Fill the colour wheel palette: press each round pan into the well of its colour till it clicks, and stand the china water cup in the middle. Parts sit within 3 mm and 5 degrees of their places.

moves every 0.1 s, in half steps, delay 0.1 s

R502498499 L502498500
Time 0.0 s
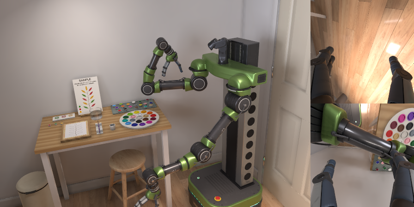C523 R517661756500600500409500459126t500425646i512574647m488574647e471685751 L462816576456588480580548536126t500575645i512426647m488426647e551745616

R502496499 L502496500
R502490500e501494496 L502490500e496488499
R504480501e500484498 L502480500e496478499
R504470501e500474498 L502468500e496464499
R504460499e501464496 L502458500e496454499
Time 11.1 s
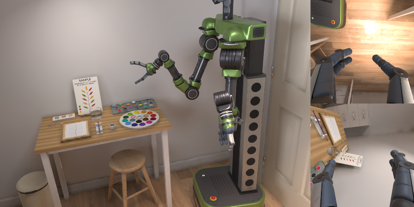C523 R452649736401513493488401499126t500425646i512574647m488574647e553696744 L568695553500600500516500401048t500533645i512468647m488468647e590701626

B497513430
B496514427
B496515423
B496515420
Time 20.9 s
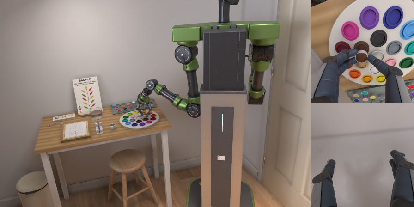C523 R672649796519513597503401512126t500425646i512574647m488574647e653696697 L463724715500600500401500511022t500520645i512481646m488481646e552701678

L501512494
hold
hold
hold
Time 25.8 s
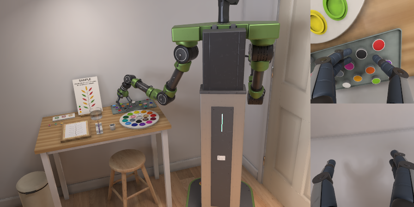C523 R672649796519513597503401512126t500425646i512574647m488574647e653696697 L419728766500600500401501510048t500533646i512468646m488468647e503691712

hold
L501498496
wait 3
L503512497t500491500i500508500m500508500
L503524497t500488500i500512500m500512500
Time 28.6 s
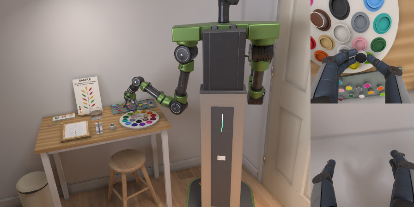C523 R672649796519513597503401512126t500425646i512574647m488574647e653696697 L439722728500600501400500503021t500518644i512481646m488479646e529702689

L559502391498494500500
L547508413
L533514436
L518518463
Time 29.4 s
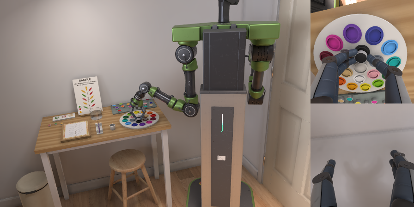C523 R672649796519513597503401512126t500425646i512574647m488574647e653696697 L450725708500600500400500500021t500518644i512481646m488479646e544702683

hold
hold
L499508498t500495499i500504499m500506499
L499516498t500501500i500501500m500501500
L499522498t500501500i500499500m500499500
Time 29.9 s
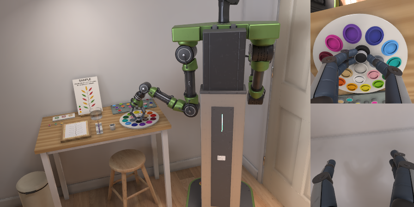C523 R672649796519513597503401512126t500425646i512574647m488574647e653696697 L450726708500600500400500500022t500519645i512480646m488479647e544702683

L499518498t500502500i500497500m500497500
L499506498t500502500i500497500
L500492498500498498500
L502478499501500494500t500502500
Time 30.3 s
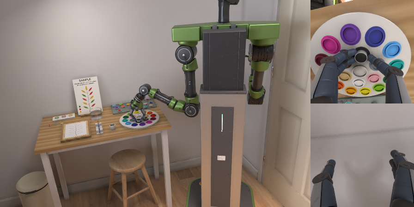C523 R672649796519513597503401512126t500425646i512574647m488574647e653696697 L450729707500600500400500500028t500522645i512478646m488476647e545702683

L509470498501500490500t500503500i500499500
L523474498501500488500i500499500
L537484499499500487500
L537496499t500501501
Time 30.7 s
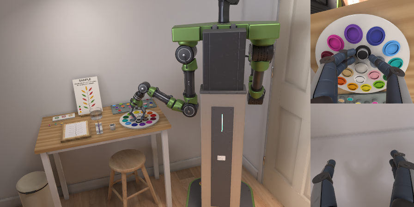C523 R672649796519513597503401512126t500425646i512574647m488574647e653696697 L452725708506600500400506500031t500525645i512477646m488476647e543702684

L529504499
L517514498500500498500i500499500
L509522498
L502530499
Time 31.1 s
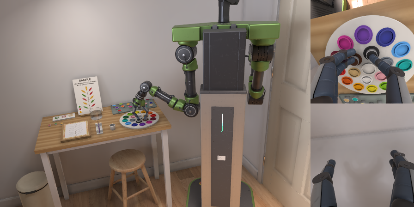C523 R672649796519513597503401512126t500425646i512574647m488574647e653696697 L457726708508600500400508500032t500525646i512476646m488476647e545702683

L502540499t500501500
L504540499
hold
Lt500504503
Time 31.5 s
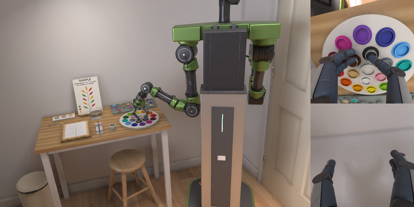C523 R673649796519512597503401512126t500425646i512574647m488574647e653696697 L456727708505600500400505500030t500523643i512476646m488476647e547702682

L507534498
Lt500505504m500499500
hold
L507522498t500515504i500492500m500490500
L507498498t500517504m500491500
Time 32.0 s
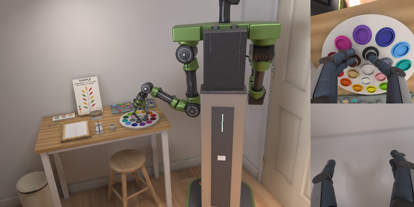C523 R673649796519513597503401512126t500425646i512574647m488574647e653696697 L456727708504600501400504500031t500523644i512475646m488475646e547702682

L499482506t500518504i500494500m500494500
L481472518t500517503
L460472537501498496500
L442480557500498500500t500497498
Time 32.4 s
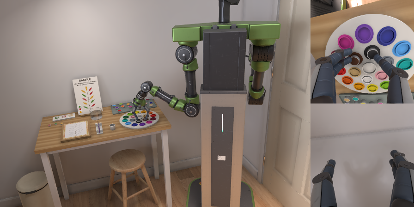C523 R672649796519513597503401512126t500425646i512574647m488574647e653696698 L456724709508600500400508500056t500541648i512468646m488468647e541702684

L429490577500496502500t500492498
L417494590501496504500t500492498
L412498595501496504500
L409498597500496506500
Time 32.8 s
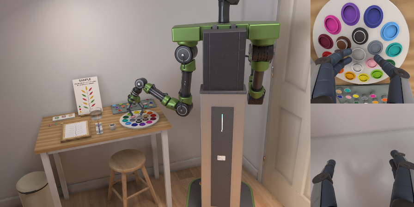C523 R672649796519513597503401512126t500425646i512574647m488574647e653696698 L443722722507600500400507498050t500535646i512468646m488468647e526701691

L409498597500496506500t500499500
L409498597500496506500
L411498597500496506500
L411498597500496506500
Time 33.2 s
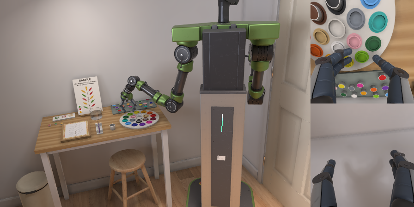C523 R672649796519513597503401512126t500425646i512574647m488574647e653696697 L428722739504600500400504496049t500533645i512468646m488468647e511697701

L415500592502496507500
L421504583
L438512567501498504500
L457524547501498504500
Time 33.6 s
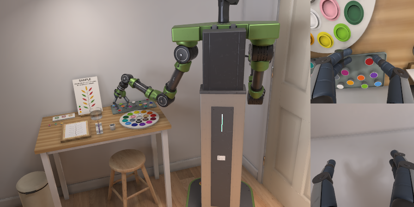C523 R672649796519513597503401512126t500425646i512574647m488574647e653696697 L413723754502600500400501494048t500533645i512468646m488468647e498689711

L475530525
L491526510
L498516501
hold
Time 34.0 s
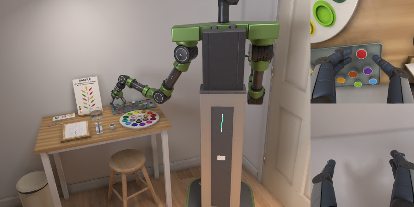C523 R672649796519513597503401512126t500425646i512574647m488574647e653696697 L408727759500600500400500493048t500533645i512468646m488468647e496688713

hold
hold
hold
L502514499t500496500i500504500m500504500
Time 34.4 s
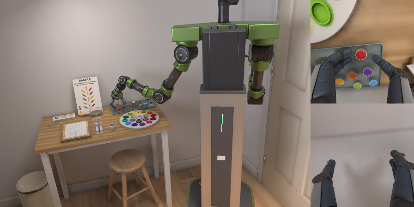C523 R672649796519513597503401512126t500425646i512574647m488574647e653696697 L408728759500600500400500493048t500533645i512468646m488468647e497688713

L502526500t500488500i500512500m500512500
L504526501t500488500m500512500
Lt500489500i500511500m500512500
L502502499t500496499i500503499m500503499
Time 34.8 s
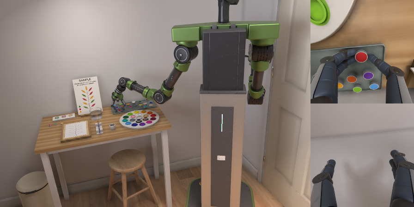C523 R672649796519513597503401512126t500425646i512574647m488574647e653696697 L409732760500600500400500493025t500521646i512479647m488479647e497688713

Lt500493497i500505498m500505498
Lt500488495i500509497m500508497
Lm500509497
hold
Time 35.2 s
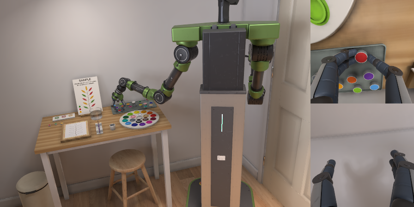C523 R672649796519513597503401512126t500425646i512574647m488574647e653696697 L409732760500600500400500493022t500519644i512480646m488480646e497688713

L500496498i500509497m500510497
L500484498
L503470497m500509497
L515450491500498500500
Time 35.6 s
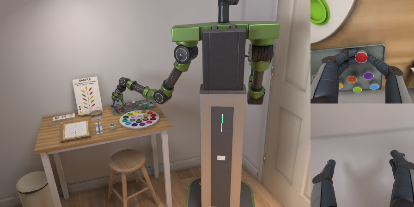C523 R672649796519513597503401512126t500425646i512574647m488574647e653696697 L409730760500600500400500493022t500519644i512480646m488480646e497688713

L531440485500496500500
L563450471500494500500
L592470455500492500500
L615488445500490500500
